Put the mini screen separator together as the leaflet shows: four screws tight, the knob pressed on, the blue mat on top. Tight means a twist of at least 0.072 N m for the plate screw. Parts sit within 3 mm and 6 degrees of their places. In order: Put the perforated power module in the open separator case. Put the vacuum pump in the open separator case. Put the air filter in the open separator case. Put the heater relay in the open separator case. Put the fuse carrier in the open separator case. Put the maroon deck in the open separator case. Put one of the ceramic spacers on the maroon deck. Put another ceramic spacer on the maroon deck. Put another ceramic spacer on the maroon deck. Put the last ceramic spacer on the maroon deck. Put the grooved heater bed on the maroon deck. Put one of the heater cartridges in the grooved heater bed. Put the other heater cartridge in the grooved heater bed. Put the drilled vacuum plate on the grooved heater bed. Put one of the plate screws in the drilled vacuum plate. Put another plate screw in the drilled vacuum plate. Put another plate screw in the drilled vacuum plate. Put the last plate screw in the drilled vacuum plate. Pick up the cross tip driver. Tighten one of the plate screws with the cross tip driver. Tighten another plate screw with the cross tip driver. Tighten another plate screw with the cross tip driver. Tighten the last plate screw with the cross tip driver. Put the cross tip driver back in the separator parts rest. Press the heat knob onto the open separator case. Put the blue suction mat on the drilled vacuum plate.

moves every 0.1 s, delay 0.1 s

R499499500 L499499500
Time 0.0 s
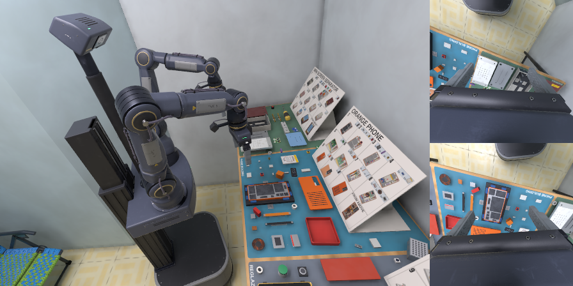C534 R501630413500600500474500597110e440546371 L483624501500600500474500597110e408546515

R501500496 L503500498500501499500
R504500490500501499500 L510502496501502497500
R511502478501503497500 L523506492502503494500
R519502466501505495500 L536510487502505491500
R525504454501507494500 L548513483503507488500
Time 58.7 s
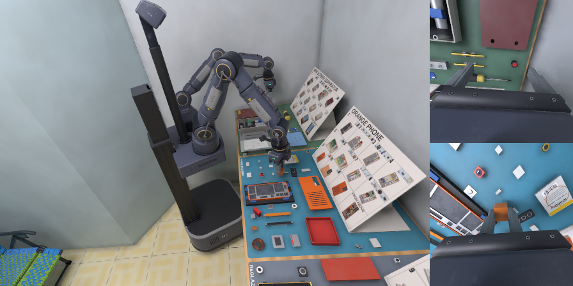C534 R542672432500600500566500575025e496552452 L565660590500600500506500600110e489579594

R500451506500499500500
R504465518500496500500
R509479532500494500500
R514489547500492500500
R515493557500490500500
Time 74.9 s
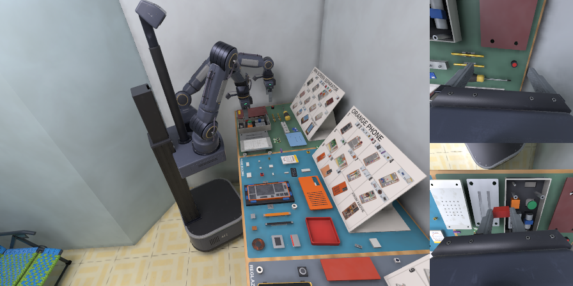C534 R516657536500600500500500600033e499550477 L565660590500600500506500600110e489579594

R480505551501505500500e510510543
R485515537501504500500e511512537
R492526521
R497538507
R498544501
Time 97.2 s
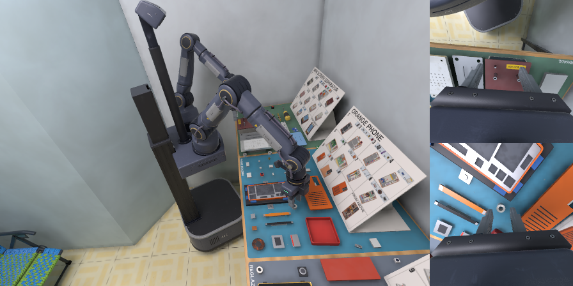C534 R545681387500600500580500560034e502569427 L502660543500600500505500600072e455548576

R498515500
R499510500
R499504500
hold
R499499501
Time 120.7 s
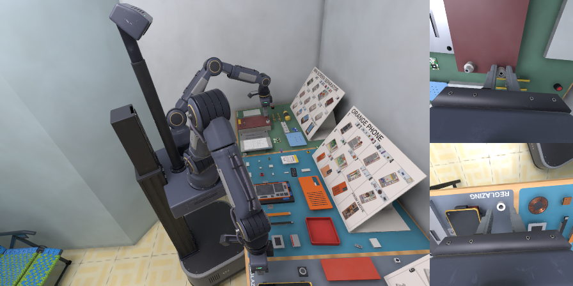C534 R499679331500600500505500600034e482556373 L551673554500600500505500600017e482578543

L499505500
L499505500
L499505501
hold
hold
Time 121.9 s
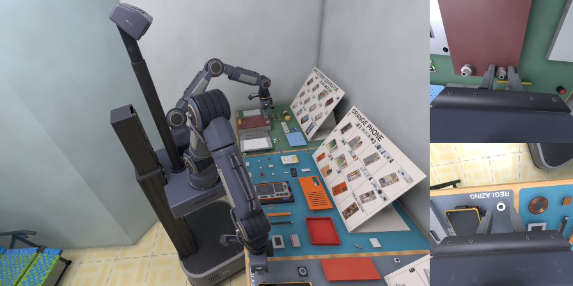C534 R499679331500600500505500600034e482556373 L551675554500600500505500600025e483579543

R499501500 L498495501
R498505500 L498487501
R498511500 L498476501
R498517500 L497466503
R498517500 L489468510
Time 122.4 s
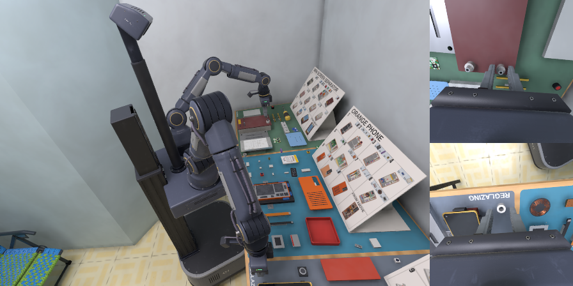C534 R499683331500600500505500600034e484559370 L550667555500600500505500600025e480575543

R498513500 L479478521
R499506501 L468490533
R500502501 L459495542
L456497544
L457498543
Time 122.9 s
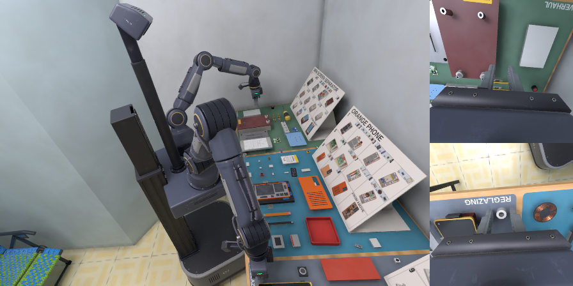C534 R499687331500600500505500600034e485561368 L534661572500600500505500600025e467568550

L466499534
L477499523
L487499513
L494499505
hold
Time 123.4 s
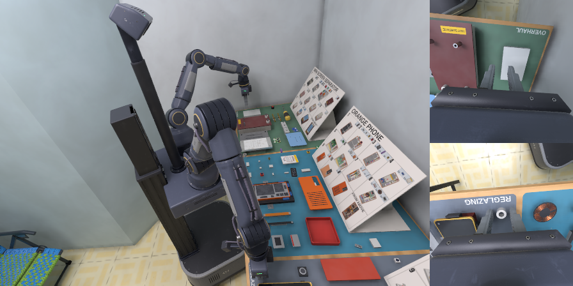C534 R499687331500600500505500600034e485561368 L524660583500600500505500600025e460566554

hold
R499500500500500500466
hold
hold
hold
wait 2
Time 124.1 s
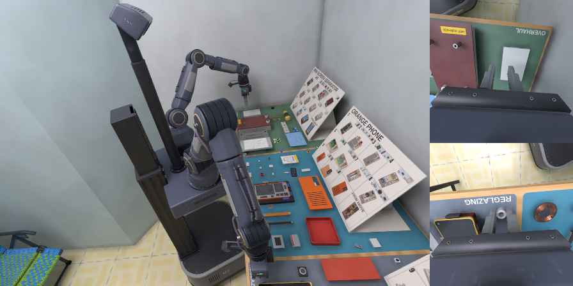C534 R499687331500600500505500600019e486561368 L524660583500600500505500600025e460566554

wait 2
R499492501
R500483503
R504474508
R510470515
R520473528
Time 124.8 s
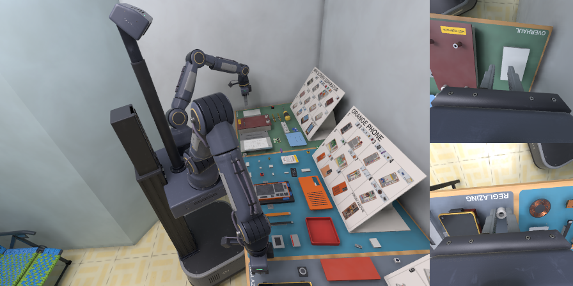C534 R500681332500600500505500600018e483557372 L524660583500600500505500600025e460566554

R528481540
R533489548
R536492551
R537494553
R537494555
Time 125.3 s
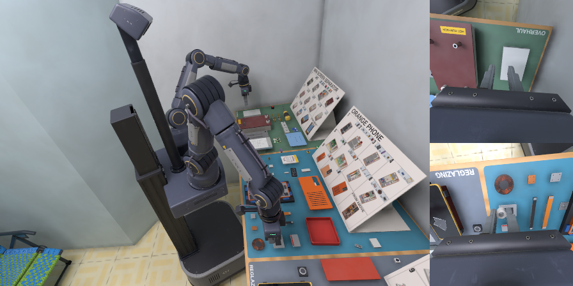C534 R517672354500600500505500600018e480550383 L524660583500600500505500600025e460566554

R535494556
R530494556
R526495560
R522495562
R516495564
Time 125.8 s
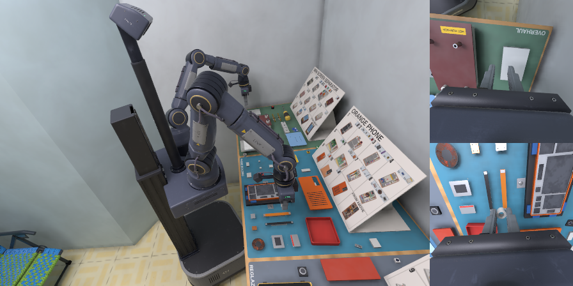C534 R534669384500600500505500600018e484550387 L524660583500600500505500600025e460566554

R511495564
R506495566
R501496565
R496496565
R493497565
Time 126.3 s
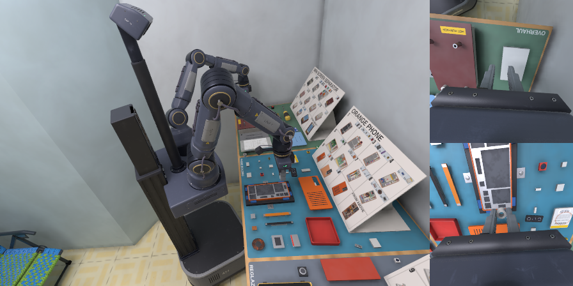C534 R539667417500600499505501600018e492551393 L524660583500600500505500600025e460566554

R490497566
R487497566e520505524
R485497564
R485497563
R484497564
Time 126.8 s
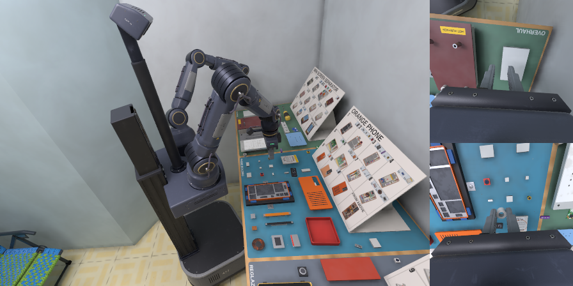C534 R534666451500600499505501600018e502553407 L524660583500600500505500600025e460566554

R484497565
R484497564
R484497563
R484497563
R484497564
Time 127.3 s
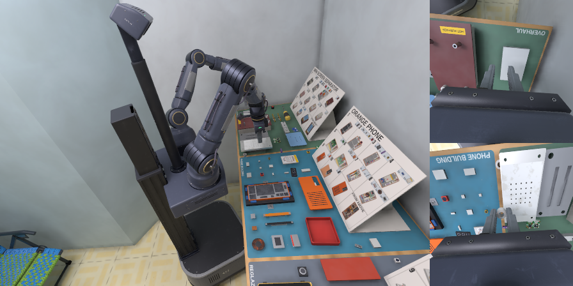C534 R526665485500600499505501600018e507557429 L524660583500600500505500600025e460566554

R484497564e504517546
R484498563
R484498564
R484497563
R485497560
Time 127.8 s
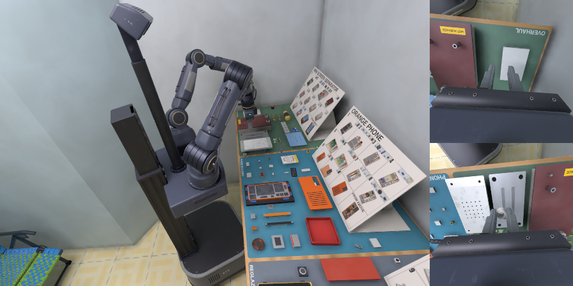C534 R519664518500600499505501600018e507567454 L524660583500600500505500600025e460566554

R487497552
R491498538
R494498524
R497499510
hold
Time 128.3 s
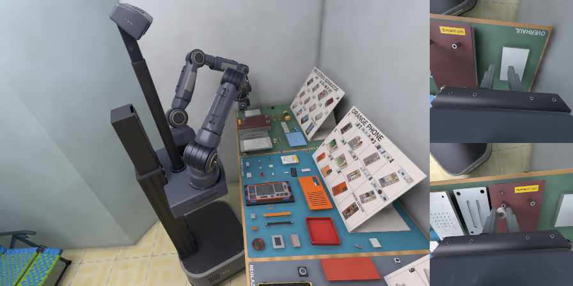C534 R514663540500600500505500600018e503575468 L524660583500600500505500600025e460566554

hold
hold
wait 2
R501499497
hold
hold
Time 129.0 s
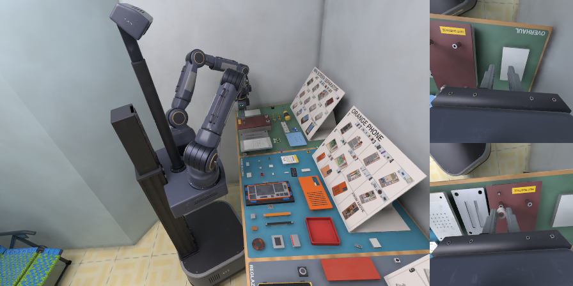C534 R515663539500600500505500600018e503575467 L524660583500600500505500600025e460566554

hold
R499502499
R499505499
R499510498
R500513498
R500512499
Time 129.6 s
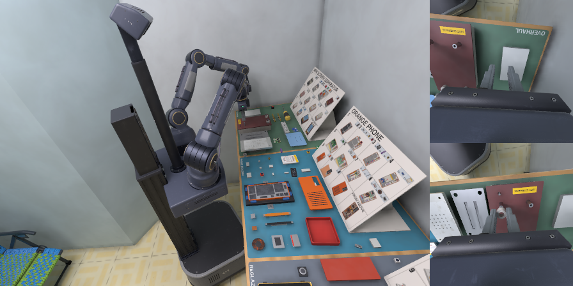C534 R514666539500600500505500600018e503576468 L524660583500600500505500600025e460566554

R499507499
R499503499
hold
hold
hold
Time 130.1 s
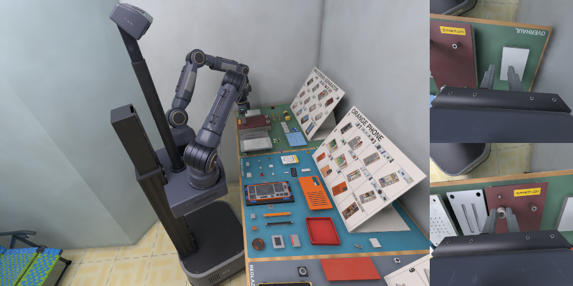C534 R515669539500600500505500600018e504577469 L524660583500600500505500600025e460566554

R499500499
R499502499e504504500
R499504499
R500505498
R500505499
R500505499
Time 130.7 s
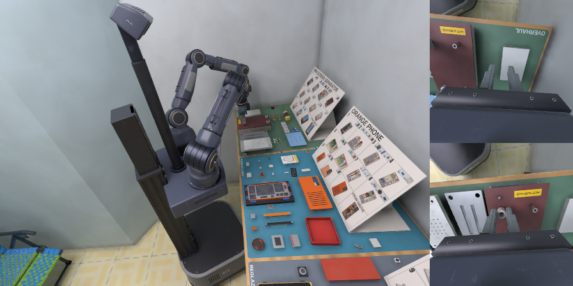C534 R515671539500600500505500600018e505579469 L524660583500600500505500600025e460566554

R500504499
R500504498
R499504498
R499505499
R499505499
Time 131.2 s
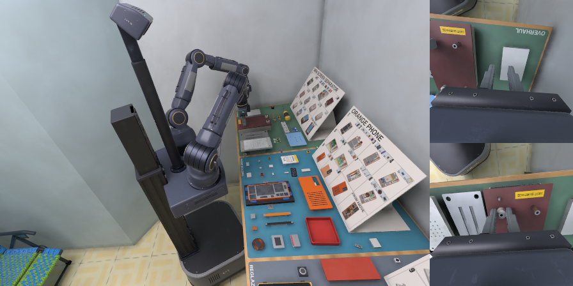C534 R514674539500600500505500600018e505580470 L524660583500600500505500600025e460566554

R500505499
R500503498
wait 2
R500500499500500500510 L499499499500500500509
R500500499500500500508
hold
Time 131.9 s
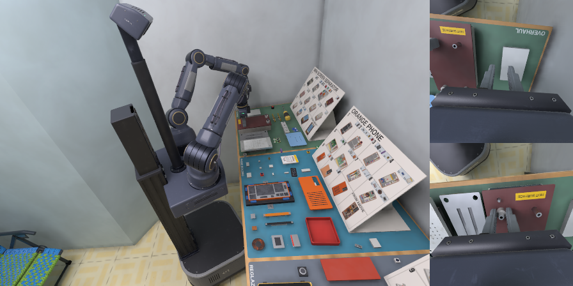C534 R515675539500600500505500600018e505580470 L524660583500600499505501600025e460566554

hold
hold
R499499498
R499495498
R499488499
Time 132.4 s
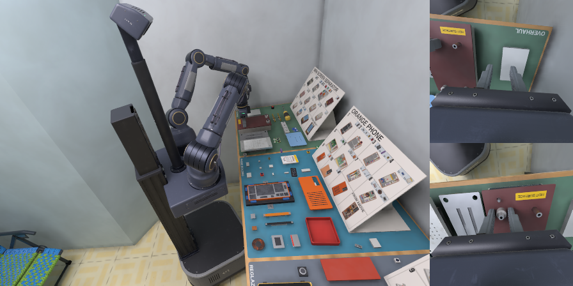C534 R515675539500600500505500600026e505580470 L524660583500600499505501600034e460566554

R500477498 L499499495501499500500
R502467496 L498500488501496499500
R507467487 L497501475500491498500
R514477474 L495503460500484496500
R522489460 L494504447501479495500
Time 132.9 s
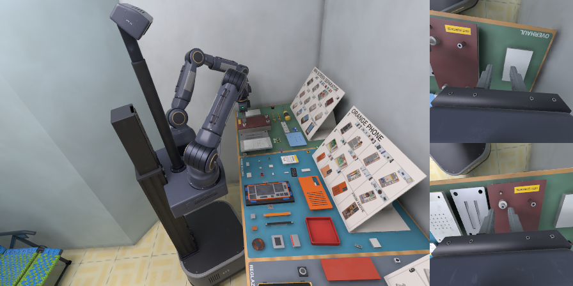C534 R516663536500600500505500600026e505573463 L523661577502600500496500600034e458562550

R530495449 L492505438501475495500
R534497444e518485457 L491505436502474495500
R534499443e517488456 L491506437502473494500
R534498443 L491506438503473494500
R534499442 L491506437503473495500
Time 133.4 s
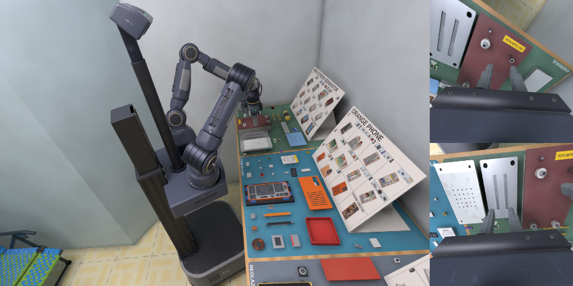C534 R532661510500600500505500600026e512565441 L519664546511599506453500588034e455552533

R533498443 L490505436503473496500
R530499447 L490505437503474496500
R526498456 L489506436504473496500
R518499470 L490506436505473496500
R509499484 L489506438505473497500
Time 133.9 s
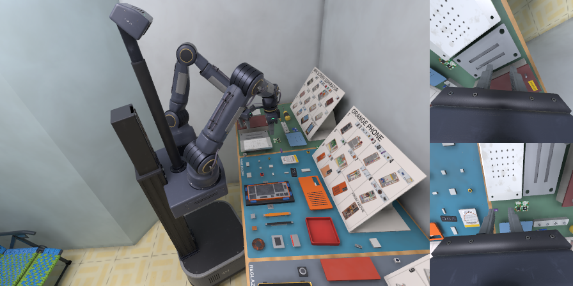C534 R547660483500600501505499600026e513561424 L513668513513597518418500557034e457549503

L489506438505473498500
L489506439505473498500
L489507443505475498500
L490511453504480499500
R499499500 L493517469502487500500
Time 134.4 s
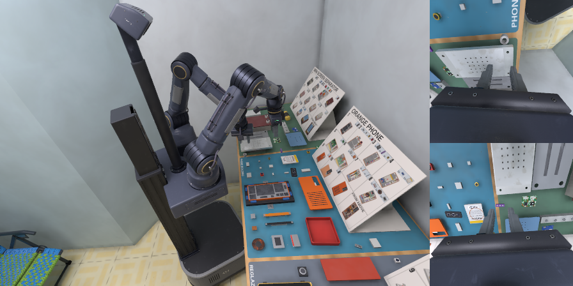C534 R549660481500600500505500600026e513561423 L507671483505595532401500514034e455557472

L497519486501494500500
L498518495
L498512499
hold
hold
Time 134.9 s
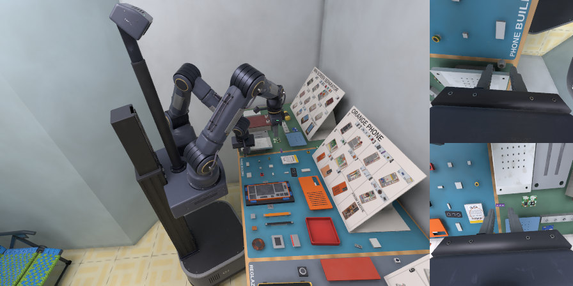C534 R549660481500600500505500600026e513561423 L506679477502594534400500506034e458562466

L500499500
hold
hold
R499499501
R498499502
hold
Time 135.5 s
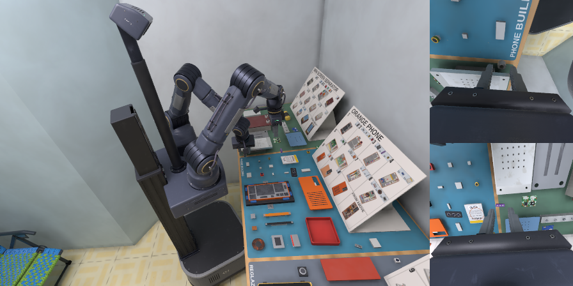C534 R549660481500600500505500600026e513561424 L506679477502594534400500506034e458562467

hold
hold
L499502502500499500500
L498506503
L498512505
L498515506
